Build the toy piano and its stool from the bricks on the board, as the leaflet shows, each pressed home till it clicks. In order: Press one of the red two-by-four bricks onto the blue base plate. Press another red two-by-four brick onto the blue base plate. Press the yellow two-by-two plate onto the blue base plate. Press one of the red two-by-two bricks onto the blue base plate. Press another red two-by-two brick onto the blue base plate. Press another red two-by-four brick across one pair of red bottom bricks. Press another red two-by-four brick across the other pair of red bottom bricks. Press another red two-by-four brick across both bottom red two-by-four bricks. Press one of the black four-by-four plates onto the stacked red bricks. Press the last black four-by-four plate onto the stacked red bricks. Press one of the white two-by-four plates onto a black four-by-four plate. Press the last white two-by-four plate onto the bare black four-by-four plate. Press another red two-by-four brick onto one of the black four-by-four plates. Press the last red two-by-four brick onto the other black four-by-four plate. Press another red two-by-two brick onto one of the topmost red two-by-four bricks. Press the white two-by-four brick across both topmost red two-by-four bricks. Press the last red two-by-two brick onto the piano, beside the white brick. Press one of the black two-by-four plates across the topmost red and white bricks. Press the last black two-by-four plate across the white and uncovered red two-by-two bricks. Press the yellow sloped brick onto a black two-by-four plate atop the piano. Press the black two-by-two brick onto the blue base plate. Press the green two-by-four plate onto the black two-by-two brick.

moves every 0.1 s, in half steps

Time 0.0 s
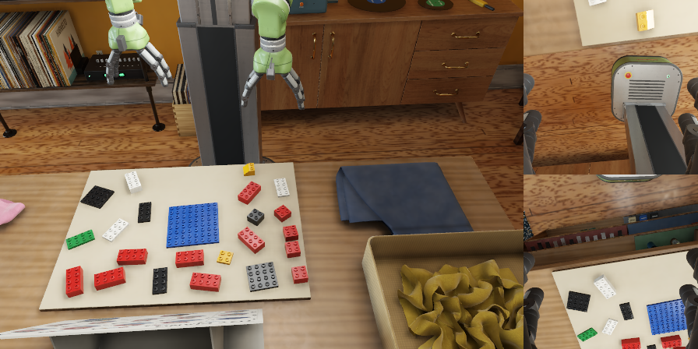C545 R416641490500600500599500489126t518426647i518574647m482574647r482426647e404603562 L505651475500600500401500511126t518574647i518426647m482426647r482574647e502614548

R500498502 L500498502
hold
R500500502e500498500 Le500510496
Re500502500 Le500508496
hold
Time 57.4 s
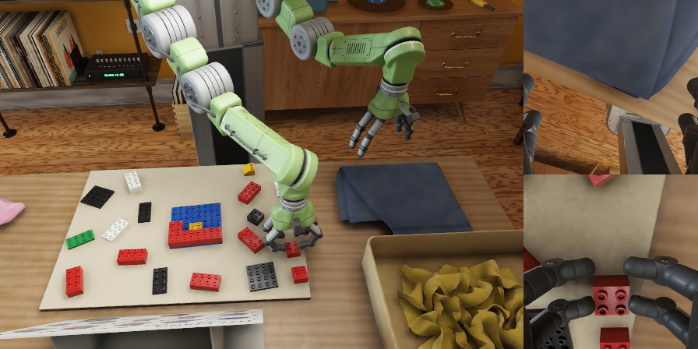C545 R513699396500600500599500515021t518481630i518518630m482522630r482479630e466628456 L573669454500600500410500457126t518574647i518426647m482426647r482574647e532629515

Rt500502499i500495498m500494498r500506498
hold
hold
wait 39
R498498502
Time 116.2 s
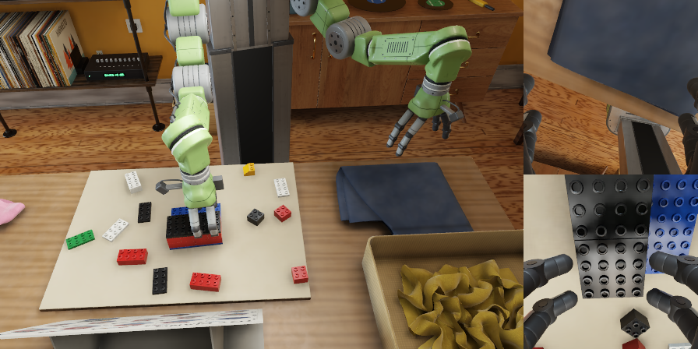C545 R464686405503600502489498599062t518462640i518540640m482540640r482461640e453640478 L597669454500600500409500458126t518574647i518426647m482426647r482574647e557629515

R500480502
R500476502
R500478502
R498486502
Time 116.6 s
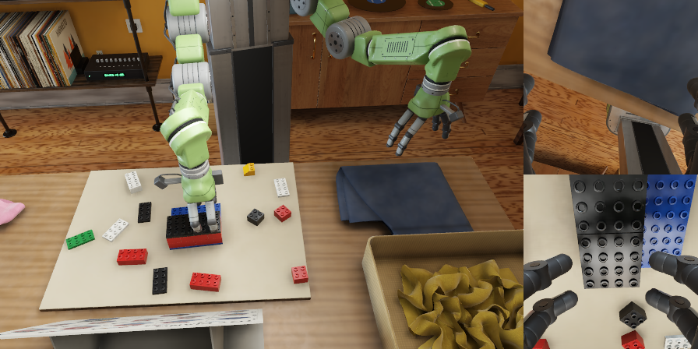C545 R464682405503600502489499599063t518461640i518540640m482539640r482461640e453638478 L597669454500600500409500458126t518574647i518426647m482426647r482574647e557629515

hold
hold
hold
R490500503500506500500t500504495i500494492m500494492r500505492
R478498504500516500500t500505493i500489491m500490491r500510491
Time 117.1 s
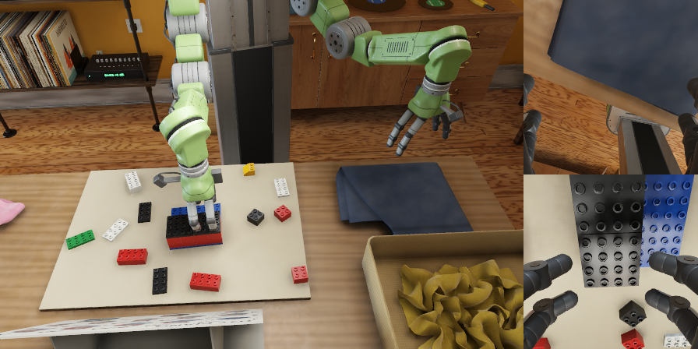C545 R463681405503600502491498600060t518462639i518538639m482537638r482463638e453638478 L597669454500600500409500458126t518574647i518426647m482426647r482574647e557629515

R464498506500528500500i500495493m500496493r500504493
R450498505500540500500t500502497i500496497m500497497r500504497
R436500506500558502500m500498499r500502499
R430500507500570502500t500501498
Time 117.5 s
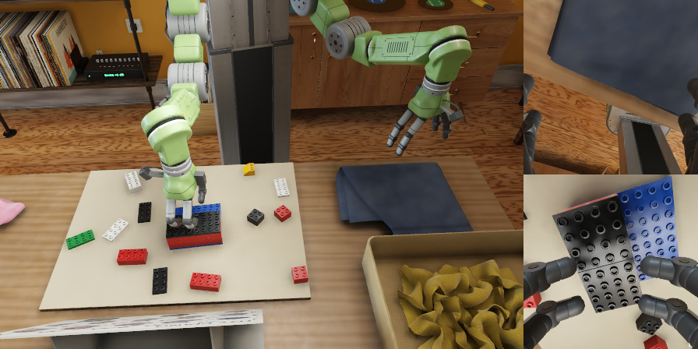C545 R453681406503600501521498598048t518466633i518530631m482531631r482470631e450639479 L597669454500600500409500458126t518574647i518426647m482426647r482574647e557629515

R430500507500576502500t500502498
R432498507500576502500t500504499
R436498506500576502500t500501501i500499500m500499500r500501500
R438500506500576502500t500502500i500495498m500495498r500505498
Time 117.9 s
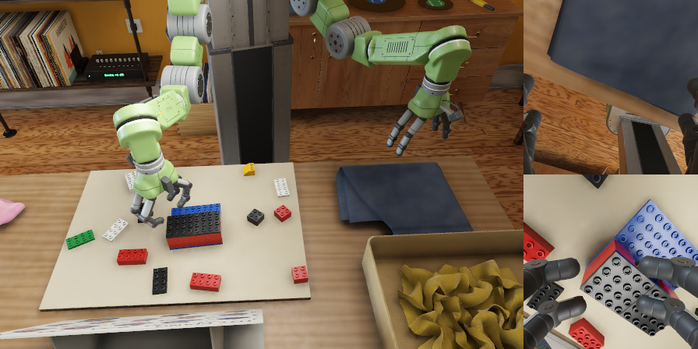C545 R438681407503600499570499571044t518469631i518529631m482529631r482471631e446642480 L597669454500600500409500458126t518574647i518426647m482426647r482574647e557629515

R440502506500576502500t500500499i500499500m500499500r500501500
R440504506500576502500i500498499m500498499r500502499e484496500 Le500502498
R438512506502576502500t500502500i500502501m500502501r500498501
R437520508502576502500t500502500i500502500
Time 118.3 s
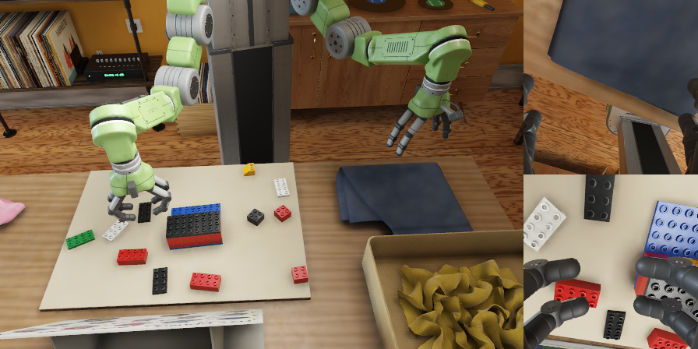C545 R425682408501600499598499522042t518470631i518527630m482527630r482473630e443642480 L597669454500600500409500458126t518574647i518426647m482426647r482574647e557629515

R433528509500576502500
R430530507500574502500i500501500m500501500
R434530507500564500500
R444524506500552500500
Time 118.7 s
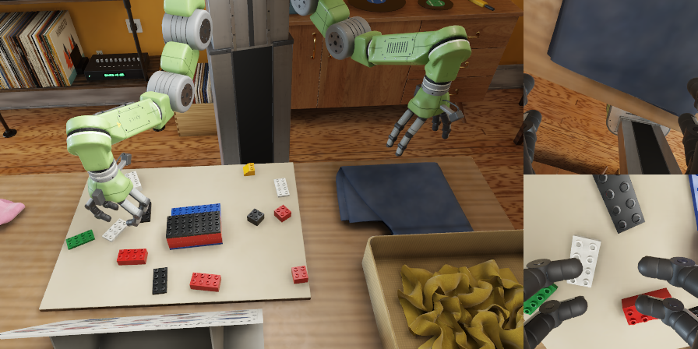C545 R411689409501600500595499469042t518471631i518529631m482529631r482472631e438645478 L597669454500600500409500458126t518574647i518426647m482426647r482574647e557630515

R458516506500536502500
R472510505500520502500
R486504503500510502500
hold
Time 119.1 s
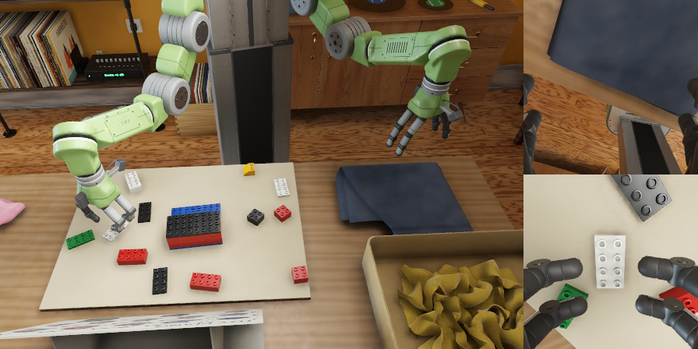C545 R404692410500600500588500452042t518471631i518529631m482529631r482472631e435646478 L597669454500600500409500458126t518574647i518426647m482426647r482574647e557630515

hold
hold
hold
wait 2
R502498502
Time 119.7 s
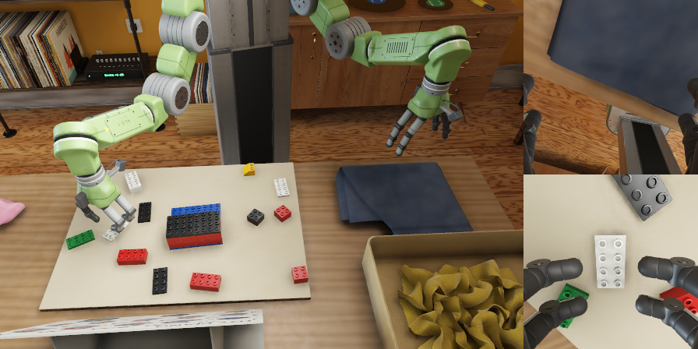C545 R404691410500600500588500452042t518471631i518529631m482529631r482472631e436646478 L597669454500600500409500458126t518574647i518426647m482426647r482574647e557630515

hold
hold
hold
R498520502e500518500
R498542500498502498500
